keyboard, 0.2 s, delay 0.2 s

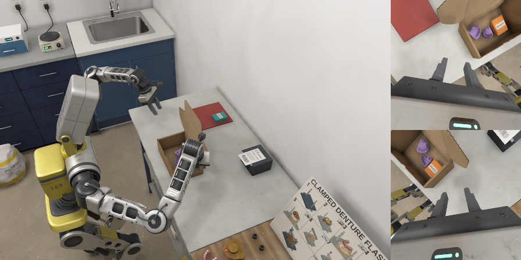R 2 1038 898, 9 91 39, 99 -4 -13, 40. L -208 1039 1278, 37 92 -10, -34 4 -94, 40. Base. Camera 1242, -1 68 73, 100 1 0

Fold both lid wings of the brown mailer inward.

R> d14 f4 w10 k2 q8 L> d17 f1 w11 e8 j1
